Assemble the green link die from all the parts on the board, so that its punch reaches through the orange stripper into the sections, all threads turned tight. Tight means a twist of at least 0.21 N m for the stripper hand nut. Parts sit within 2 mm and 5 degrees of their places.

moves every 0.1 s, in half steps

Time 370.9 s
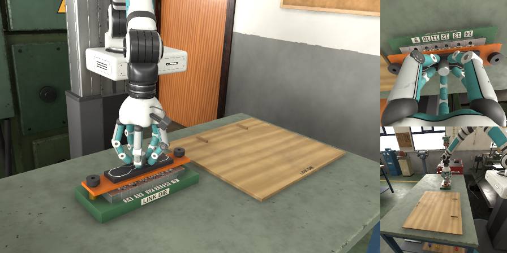C521 R477596429499600499405499531038t500473646i526492647m516522647r485522646l475492647e460467506

R499466502
R501444503
R505426509
R514418519501496498500
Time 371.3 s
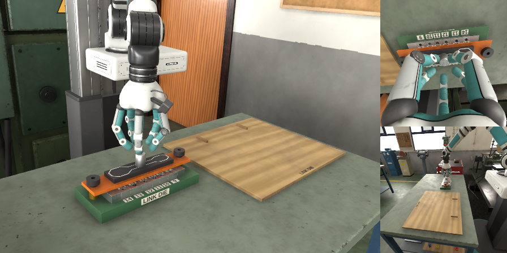C521 R478585430499600499405499531038t500473646i526492647m516522647r485522646l475492647e459463511

R530422536501492498500
R548434552503488499500
R560452564503484499500
R563468567503482499500
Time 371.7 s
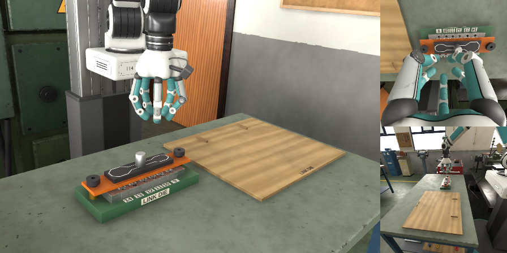C521 R487571440500600500403500523038t500473646i526492647m516522647r485522646l475492647e460455523

R555480560501482498500
R545486549501486498500
R530490532500490500500
R516494520
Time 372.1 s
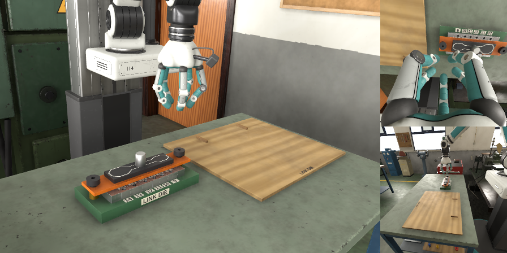C521 R498568451500600499401500512038t500473646i526492647m516522647r485522646l475492647e461452530

R505498509501498498500
hold
hold
R497498501
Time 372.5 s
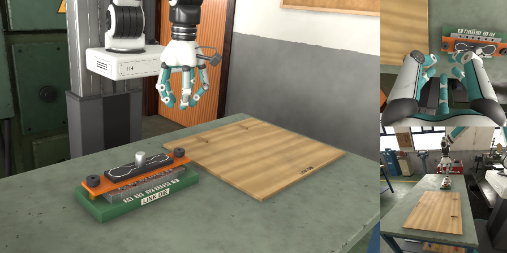C521 R499568452501600500401501511038t500473646i526492647m516522647r485522646l475492647e462451531

hold
hold
hold
hold
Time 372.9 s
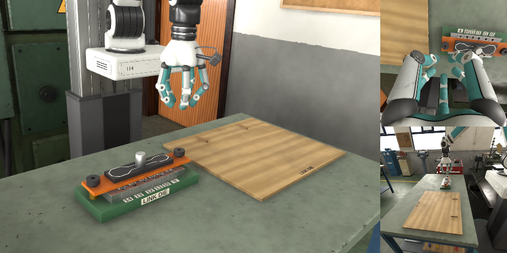C521 R499568452501600500401501511038t500473646i526492647m516522647r485522646l475492647e461451531

hold
hold
hold
hold
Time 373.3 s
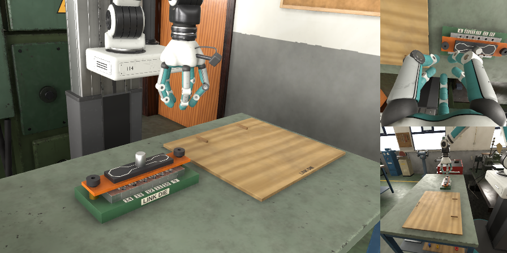C521 R499568452501600500401501511038t500473646i526492647m516522647r485522646l475492647e461451531

done
